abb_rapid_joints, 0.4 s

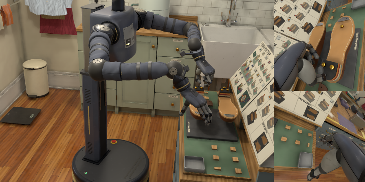R joints 72 64 -65 82 69 -62 21, 633 -438 229, 0 0 -100, 100 -5 0, 96, tips 15 -12 123, 21 106 124, 4 106 125, -13 107 122, -28 104 102. L joints 80 22 -85 96 53 -66 49, 568 -28 187, 0 0 -100, -86 51 0, 13, tips 17 -27 106, 17 -67 108, 6 -44 74, -10 -40 66, -21 -39 60. Torso joints 709. Base. Camera 877 -1618 923, -36 82 -44, 91 41 3
T_ROB_R: MoveAbsJ [72.2,63.9,-65.5,82.1,68.6,-62.3,21.0], vmax, fine, tool0;
T_ROB_R: g_MoveTo 96.0;
T_ROB_R: Set_thumb [15.0,-12.0,123.1];
T_ROB_R: Set_index [21.1,105.7,124.2];
T_ROB_R: Set_middle [4.0,106.2,125.3];
T_ROB_R: Set_ring [-12.5,106.7,121.6];
T_ROB_R: Set_little [-28.1,104.4,102.2];
T_ROB_L: MoveAbsJ [79.6,21.8,-85.0,96.2,53.5,-66.0,48.6], vmax, fine, tool0;
T_ROB_L: g_MoveTo 13.3;
T_ROB_L: Set_thumb [16.9,-27.2,106.1];
T_ROB_L: Set_index [17.3,-67.1,107.5];
T_ROB_L: Set_middle [6.4,-43.7,73.9];
T_ROB_L: Set_ring [-9.8,-40.1,65.8];
T_ROB_L: Set_little [-21.5,-38.8,60.0];
Set_torso [709.2];
Set_base [0.0,0.0,0.0];

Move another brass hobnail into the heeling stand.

T_ROB_R: MoveAbsJ [72.2,64.0,-65.5,82.1,68.6,-62.3,21.0], vmax, fine, tool0;
T_ROB_L: MoveAbsJ [77.5,21.5,-85.9,95.1,51.3,-64.4,48.9], vmax, fine, tool0;
T_ROB_L: g_MoveTo 13.7;
T_ROB_L: Set_thumb [16.9,-27.1,106.1];
T_ROB_L: Set_middle [6.4,-43.8,74.0];
T_ROB_L: Set_ring [-9.9,-40.0,65.8];
T_ROB_L: Set_little [-21.2,-38.8,60.1];
Set_base [0.1,0.0,0.0];
